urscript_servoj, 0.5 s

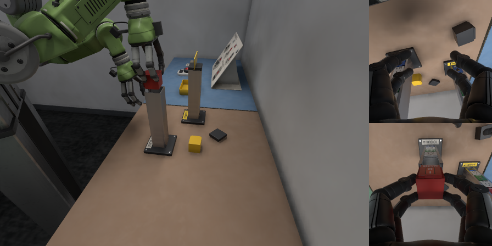R joints -15 -63 81 104 101 162 69, 312 -163 297, 9 -8 -99, 64 77 0, 38, tips 18 -27 145, 18 27 146, -18 27 145, -18 -27 146. L joints -41 -26 13 122 144 110 41, 311 -3 146, 24 -21 -95, 81 59 8, 64, tips 18 40 147, 18 -40 147, -18 -40 146, -18 40 147. Torso joints 835. Base. Camera 127 -647 492, 42 68 -60, 85 -52 -1
servoj([-0.2531, -1.1029, 1.4179, 1.8123, 1.7654, 2.8296, 1.2014]) # right
rq_move(178) # right
set_thumb([0.018, -0.027, 0.145]) # right
set_index([0.018, 0.027, 0.146]) # right
set_middle([-0.018, 0.027, 0.145]) # right
set_ring([-0.018, -0.027, 0.146]) # right
servoj([-0.7180, -0.4499, 0.2241, 2.1301, 2.5199, 1.9191, 0.7164]) # left
rq_move(125) # left
set_thumb([0.018, 0.040, 0.147]) # left
set_index([0.018, -0.040, 0.147]) # left
set_middle([-0.018, -0.040, 0.146]) # left
set_ring([-0.018, 0.040, 0.147]) # left
set_torso([0.835])
set_base([0.000, 0.000, 0.0000])

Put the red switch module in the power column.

servoj([-0.2540, -1.0493, 1.3342, 1.8356, 1.7880, 2.8055, 1.2249]) # right
rq_move(208) # right
set_thumb([0.018, 0.000, 0.134]) # right
set_index([0.018, -0.012, 0.128]) # right
set_middle([-0.018, -0.012, 0.127]) # right
set_ring([-0.018, 0.012, 0.127]) # right
rq_move(124) # left
set_thumb([0.018, 0.041, 0.147]) # left
set_base([0.000, 0.000, 0.0005])
